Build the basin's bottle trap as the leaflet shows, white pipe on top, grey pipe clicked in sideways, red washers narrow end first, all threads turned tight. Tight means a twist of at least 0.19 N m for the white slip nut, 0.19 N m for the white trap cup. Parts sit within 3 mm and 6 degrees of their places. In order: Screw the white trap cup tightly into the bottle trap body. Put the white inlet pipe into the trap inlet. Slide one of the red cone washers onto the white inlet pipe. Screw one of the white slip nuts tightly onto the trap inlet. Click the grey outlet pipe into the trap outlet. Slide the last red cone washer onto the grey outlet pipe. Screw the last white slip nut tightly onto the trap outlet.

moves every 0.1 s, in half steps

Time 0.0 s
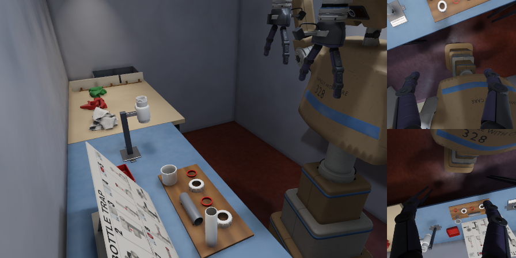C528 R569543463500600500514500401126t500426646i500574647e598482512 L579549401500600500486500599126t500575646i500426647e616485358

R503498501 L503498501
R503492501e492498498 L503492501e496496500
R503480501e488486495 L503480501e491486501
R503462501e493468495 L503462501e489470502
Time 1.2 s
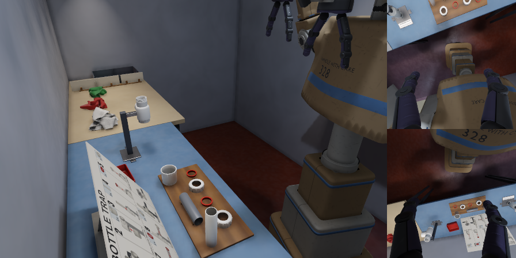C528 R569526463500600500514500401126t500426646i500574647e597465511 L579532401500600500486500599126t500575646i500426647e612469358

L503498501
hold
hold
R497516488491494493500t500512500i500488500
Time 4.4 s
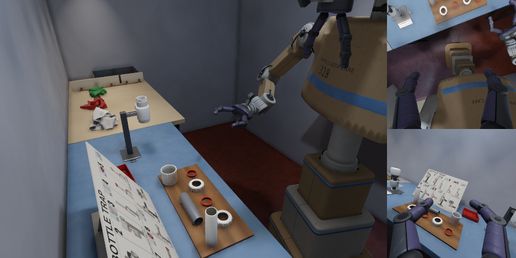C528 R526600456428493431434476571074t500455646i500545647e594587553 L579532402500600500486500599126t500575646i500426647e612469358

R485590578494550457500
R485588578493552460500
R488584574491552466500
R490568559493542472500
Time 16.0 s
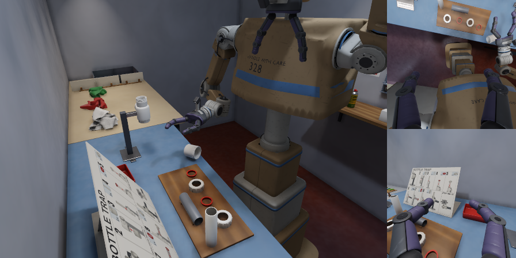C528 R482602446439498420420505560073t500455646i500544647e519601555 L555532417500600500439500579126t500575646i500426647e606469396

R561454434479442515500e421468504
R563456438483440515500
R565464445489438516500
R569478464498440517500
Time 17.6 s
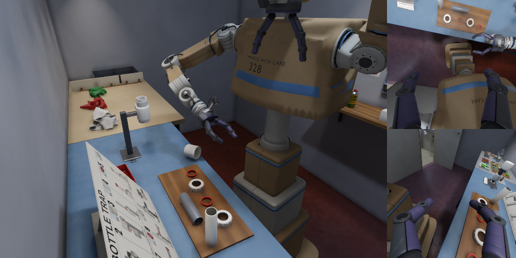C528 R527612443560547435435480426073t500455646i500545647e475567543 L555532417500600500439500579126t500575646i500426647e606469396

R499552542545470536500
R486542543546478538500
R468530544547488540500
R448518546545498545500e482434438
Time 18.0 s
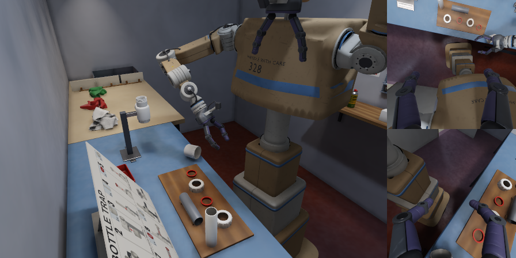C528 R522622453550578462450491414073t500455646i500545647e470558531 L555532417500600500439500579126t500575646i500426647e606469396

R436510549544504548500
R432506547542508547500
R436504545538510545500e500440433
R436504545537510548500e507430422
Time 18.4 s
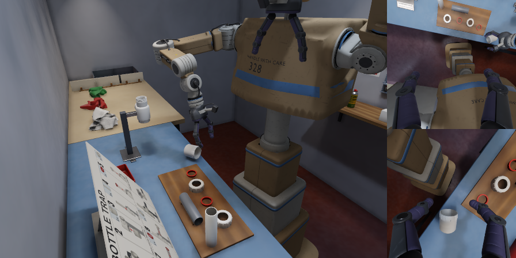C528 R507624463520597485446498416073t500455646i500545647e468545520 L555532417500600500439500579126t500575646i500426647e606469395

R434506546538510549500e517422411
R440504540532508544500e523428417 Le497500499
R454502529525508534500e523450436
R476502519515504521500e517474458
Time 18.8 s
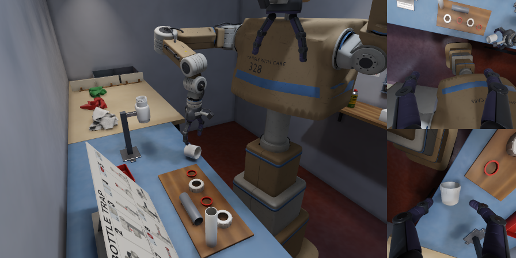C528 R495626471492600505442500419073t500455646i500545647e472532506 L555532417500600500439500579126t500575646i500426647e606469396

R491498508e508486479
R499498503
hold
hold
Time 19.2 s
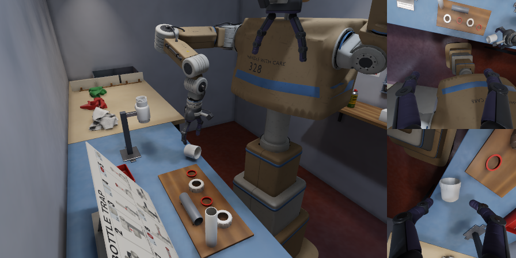C528 R494626472490599506442500419073t500455646i500545647e473530503 L555532417500600500439500579126t500575646i500426647e606469396

hold
hold
R505500501
hold
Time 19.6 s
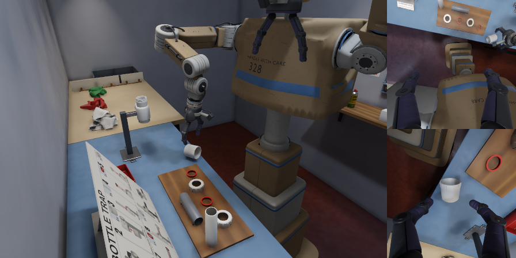C528 R494626472490599506442500418073t500455646i500545647e473531503 L555532417500600500439500579126t500575646i500426647e606469396

R504498502
hold
hold
hold
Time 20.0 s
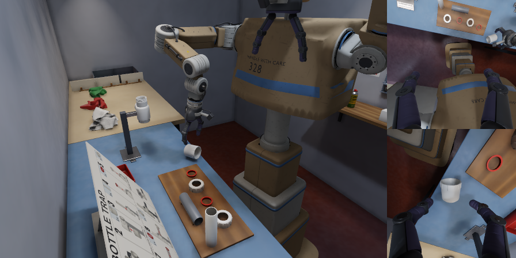C528 R494626472490599506442500418073t500455646i500545647e473531503 L555532417500600500439500579126t500575646i500426647e606469396

hold
hold
hold
hold
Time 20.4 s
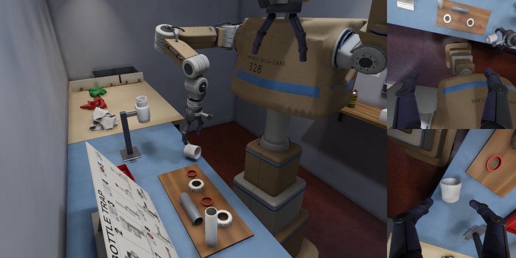C528 R494626472490599506442500418073t500455646i500545647e473531503 L555532417500600500439500579126t500575646i500426647e606469396

hold
hold
hold
hold
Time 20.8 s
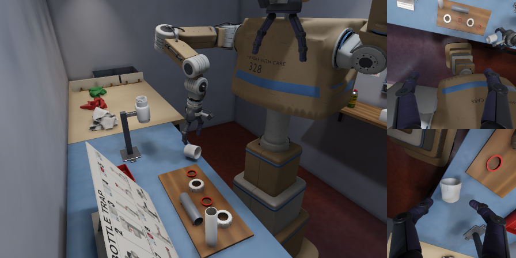C528 R494626472490599506442500418073t500455646i500545647e473531503 L555532417500600500439500579126t500575646i500426647e606469396

hold
R501506502
R503518501e501508495
R505536501e506518487
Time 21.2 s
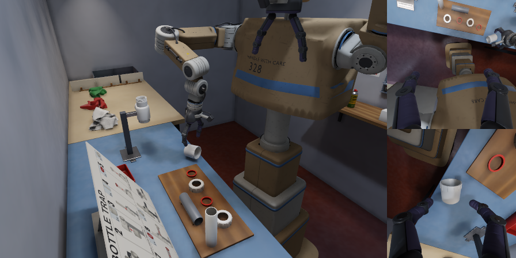C528 R494629472490599507442500418073t500455646i500545647e473532502 L555532417500600500439500579126t500575646i500426647e606469396

R505546501500498500500
R504550502
R504546502500498500500
R504540502
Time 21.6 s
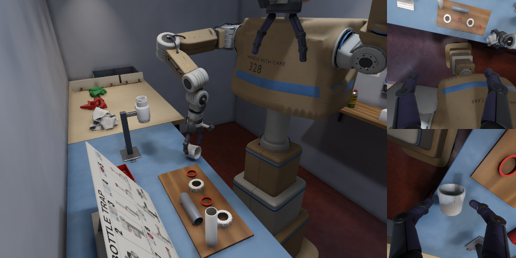C528 R495639472490599507443500418073t500455646i500545647e474538500 L555532417500600500439500579126t500575646i500426647e606469396

R504532502
R503520501
R503510501t500506500i500494500
R503502501t500512500i500488500
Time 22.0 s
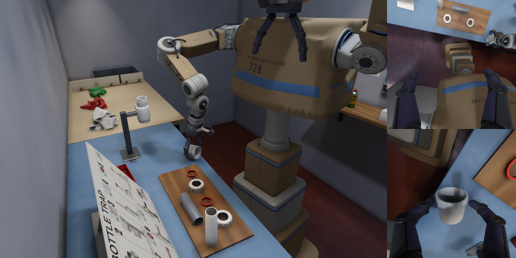C528 R495643472490599507443500418067t500458646i500542647e474542500 L555532417500600500439500579126t500575646i500426647e606469396

R501502502t500512500i500488500
Rt500512500i500488500
Rt500506499i500491498
Rt500514496i500477494
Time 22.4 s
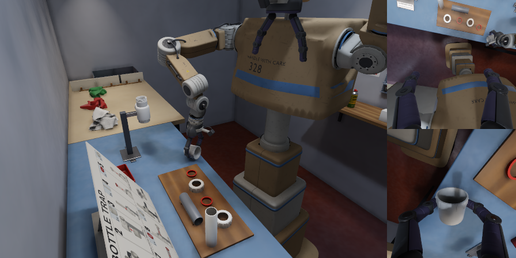C528 R495644472490599507443500418052t500466646i500535647e474543500 L555532417500600500439500579126t500575646i500426647e606469396

Rt500523493i500465488
Rt500524493i500465488
Rt500525492i500463487
hold
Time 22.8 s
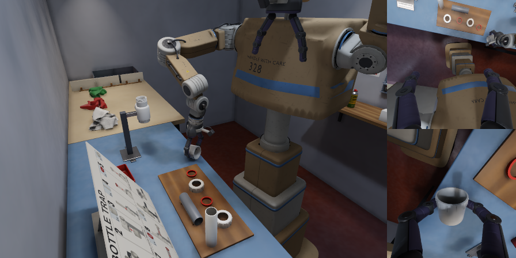C528 R495644472490599507443500418050t500467646i500534646e474543500 L555532417500600500439500579126t500575646i500426647e606469396

hold
R503490501
R503480501
R503466501
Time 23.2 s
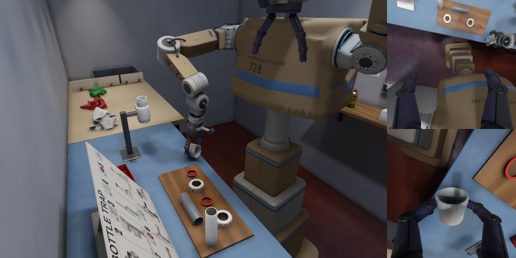C528 R495641472490599507443500418050t500467645i500534646e474542500 L555532417500600500439500579126t500575646i500426647e606469396

R503456501
R501442502
R500432500e497446506
R501440502
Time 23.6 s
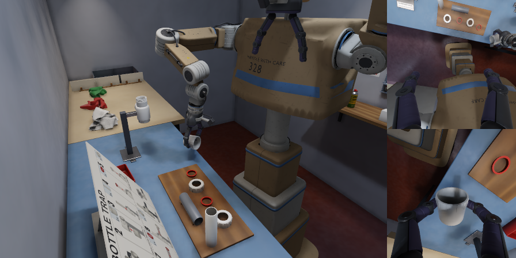C528 R495630472490599506443499418050t500467645i500534646e473534502 L555532417500600500439500579126t500575646i500426647e606469396

R503456501
R503476501502500499500
hold
hold
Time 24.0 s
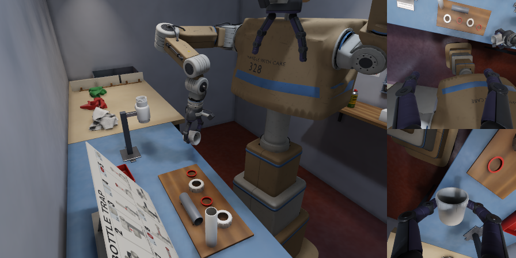C528 R495626472491599507443500418050t500467645i500534646e473529502 L555532417500600500439500579126t500575646i500426647e606469396

hold
B500499500
B497492500
B493480500
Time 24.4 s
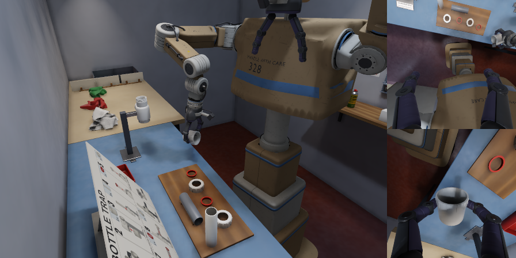C528 R494626473490599507443501418050t500467645i500534646e473530503 L555532418500600501439500579126t500575646i500426647e606469397

B489468500
B488462500
B488465500
B491473500
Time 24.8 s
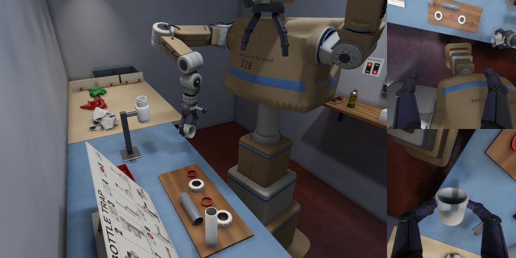C528 R489626490491599507443500418050t500467645i500534646e468530517 L549532435500600500439500579126t500575646i500426647e601469411

hold
hold
hold
hold
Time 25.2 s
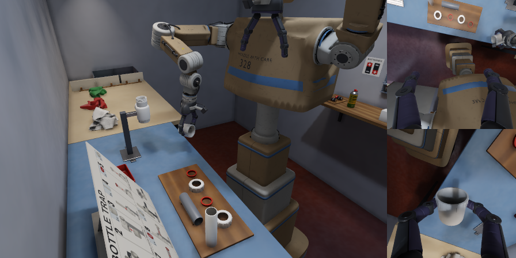C528 R489626489491599507443501418050t500467645i500534646e468530519 L549532433500600501439500579126t500575646i500426647e600469413

hold
hold
hold
hold
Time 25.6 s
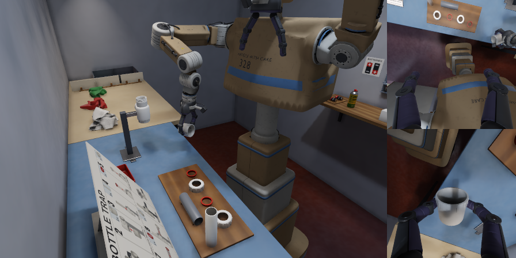C528 R489626490491599507443500418050t500467645i500534646e467530520 L549532435500600500439500579126t500575646i500426647e600469414

hold
R520494491495498491500
R540492481486496480500
R562488468475492466500
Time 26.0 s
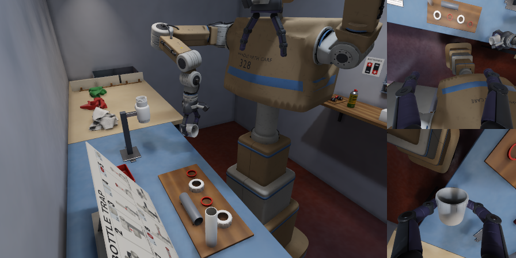C528 R494625487500600501445500417050t500467645i500534646e466530522 L549532435500600500439500579126t500575646i500426647e600469414

R579486456469490455500
R589486450465490451500
R594484447462490448500
R594484447461490449500e491560552
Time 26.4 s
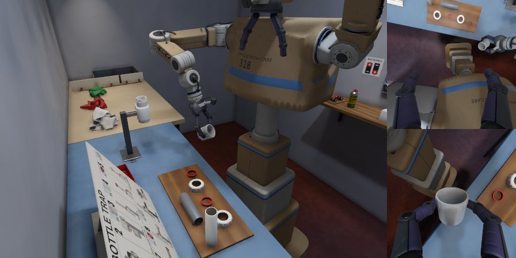C528 R513623476534592478451498413050t500467645i500534646e462538533 L549532435500600500439500579126t500575646i500426647e600469413

R593484445458492448500e497566546
R583480447458496453500
R569472448457502454500
R546454448454514457500
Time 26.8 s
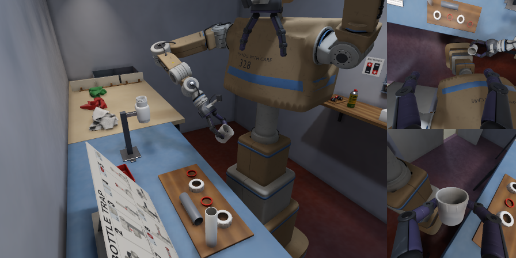C528 R529618465560567456450489414050t500467645i500534646e463551541 L549532435500600500439500579126t500575646i500426647e600469414

R523440447453524460500
R507430449454528462500
R503428450453530460500
R503428450453530460500e528562537
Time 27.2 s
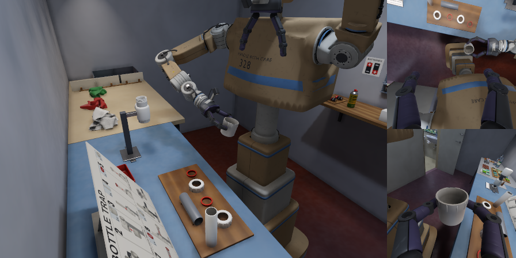C528 R530603453562532428430480431050t500467645i500534646e466563553 L549532435500600500439500579126t500575646i500426647e600469414

R501430451454530462500e534564522
R488442460462534467500e534562519
R467458471469540472500
R441472486477548476500
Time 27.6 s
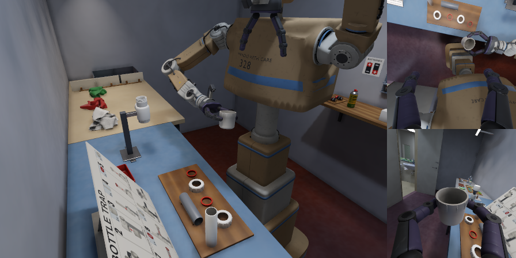C528 R525592445545500411412483455050t500467645i500534646e472575558 L549532435500600500439500579126t500575646i500426647e600469414

R419482496482556478500
R410486501485560479500
R406488502485564479500
R408490501485562479500
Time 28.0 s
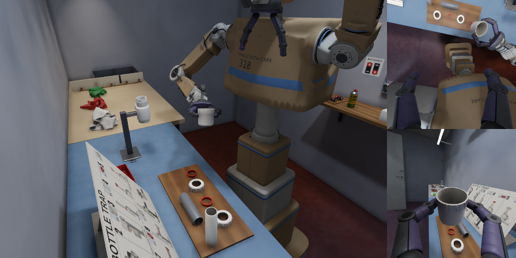C528 R508589445511488401401493490050t500467645i500534646e481584565 L549532435500600500439500579126t500575646i500426647e600469414

R410494504488562479500e556552493
R415508522494562482500e558548496
R422526545503562485500e563544505
R430544566513562486500e565540515
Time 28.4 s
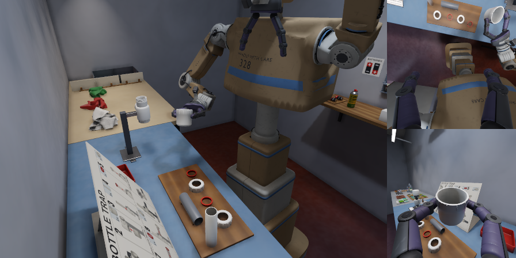C528 R489591450468485407405505532050t500467645i500534646e492594566 L549532435500600500439500579126t500575646i500426647e600469414

R436552577520560486500
R436558581522560487500
R435556580521560485500
R434556578523560484500e597540492
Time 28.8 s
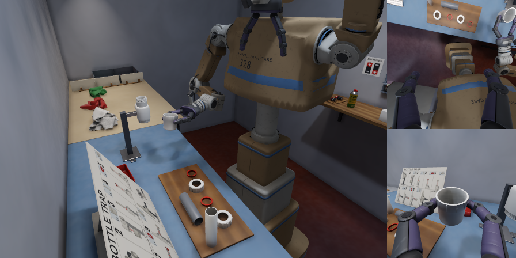C528 R472604468429504430430506571050t500467645i500534646e505600568 L549532435500600500439500579126t500575646i500426647e600469413

R440554572522556487500e613540487
R451546563519546489500e600530481
R466532545514534492500e567518477
R482516525509518495500e537510481
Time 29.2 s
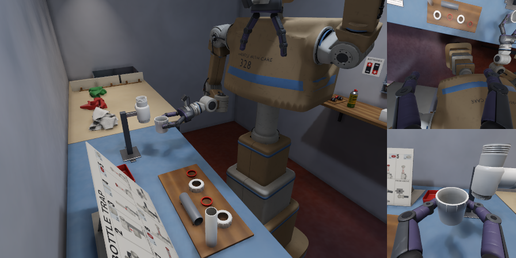C528 R462613480413516454453500588050t500467645i500534646e523606566 L549532435500600500439500579126t500575646i500426647e600469414

R493506509503508498500e516504488
hold
hold
R503496501
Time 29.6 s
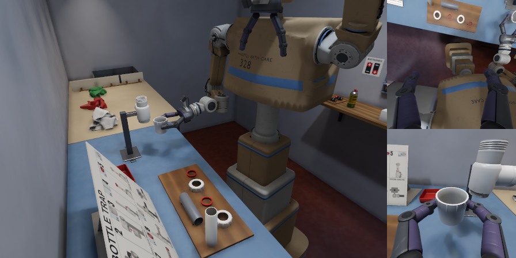C528 R461614481412517455455500589050t500467645i500534646e525606564 L549532435500600500439500579126t500575646i500426647e600469414

hold
hold
hold
R495508503500502500500
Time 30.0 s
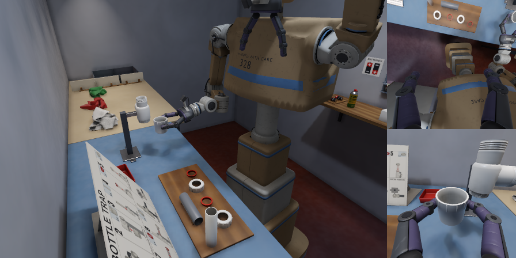C528 R461614481412517455455500589050t500467645i500534646e525606565 L549532435500600500439500579126t500575646i500426647e600469414

R488522507500506500500
R474532515500510500500
R463532519499514498500
R451522524499518498500
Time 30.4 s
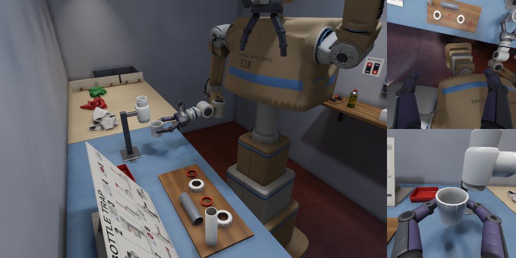C528 R456619483410517461460500592050t500467645i500534646e524606563 L549532435500600500439500579126t500575646i500426647e600469414

R450508525499520498500
R448500526501522497500e506506471
R452496526502522499500
R465494520500516500500
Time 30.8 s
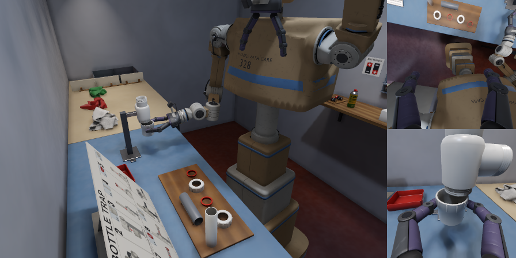C528 R444621489405518476476500597050t500467645i500534646e525607558 L549532435500600500439500579126t500575646i500426647e600469414

R478490513500510500500
R488488507
R497486502500502500500
R503486501
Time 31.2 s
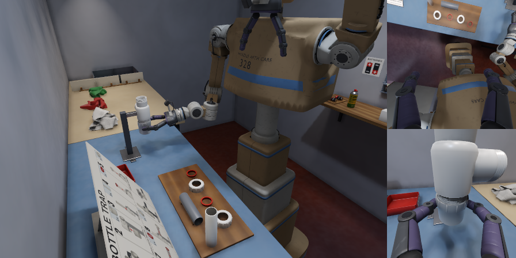C528 R442619491404518479479501598050t500467645i500534646e524607556 L549532435500600500439500579126t500575646i500426647e600469414

R503486501
R503488501
R501490502
hold
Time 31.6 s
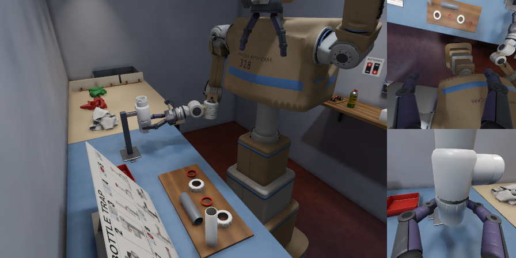C528 R442618491404519479479501598050t500467645i500534646e524607556 L549532435500600500439500579126t500575646i500426647e600469414

hold
hold
R499492503499478503500
R499492505499454503500
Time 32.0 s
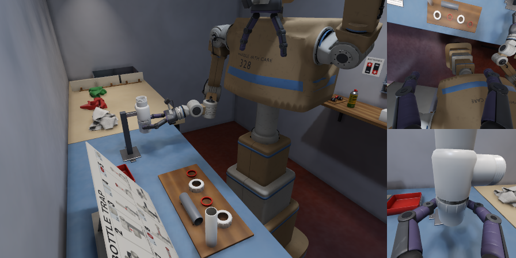C528 R442618491406518471470500595050t500468645i500534646e523607559 L549532434500600500439500579126t500575646i500426647e600469414

R498492508498436501500
R498494508498430501500
R497496506500432500500e395390622
R499498505502440499500
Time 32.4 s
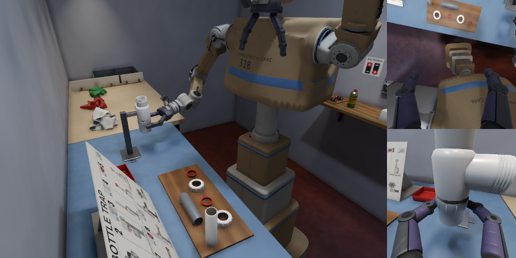C528 R442618491429518432431501572050t500467645i500533646e505591588 L549532435500600500439500579126t500575646i500426647e600469414

R500500504502462499500
hold
hold
R503500501
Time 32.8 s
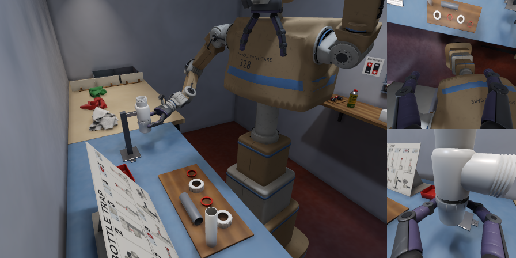C528 R442618491437518424423501564050t500467645i500534646e499583594 L549532435500600500439500579126t500575646i500426647e600469413

hold
hold
R501498502t500519496i500471492
R500496504501500502500t500506499i500490498
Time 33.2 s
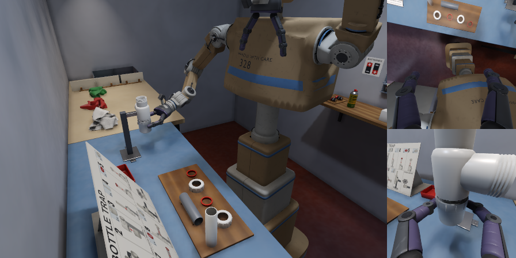C528 R442618491437518424423501564050t500467646i500533646e499583594 L549532435500600500439500579126t500575646i500426647e600469414

Rt500499500i500501500
R499496503t500498499i500503500
R491496508t500497499i500506500
R485496514t500493500i500509500
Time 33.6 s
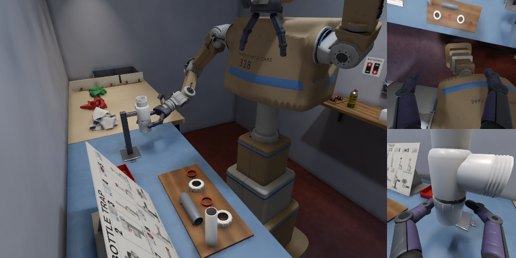C528 R441618492437518424423500564059t500461645i500536646e498582594 L549532435500600500439500579126t500575646i500426647e600469414

R497496523498502501500t500494500i500507500
R512498532498504501500t500497500
R517498541500506500500t500501500
R510496545500506500500t500503501
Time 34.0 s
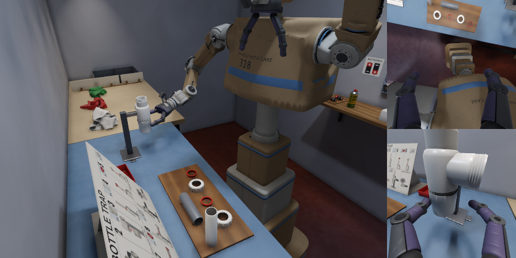C528 R442618499435518426425500566075t500451646i500543646e499580598 L549532435500600500439500579126t500575646i500426647e600469414

R497496543500506500500t500505501
R495496535t500507501
R533496509500506500500t500508500
R575496474501506502500t500508500e538538489
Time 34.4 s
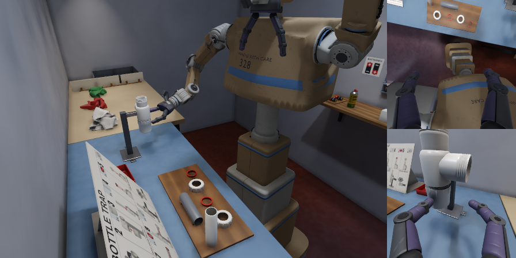C528 R443618504433518428427500568071t500455646i500543646e501577601 L549532435500600500439500579126t500575646i500426647e600469413

R586496433500506500500t500503500e547570461
R561496411498506501500t500499500e540580437
R516496440e517550450
R479496484500504500500e494510482
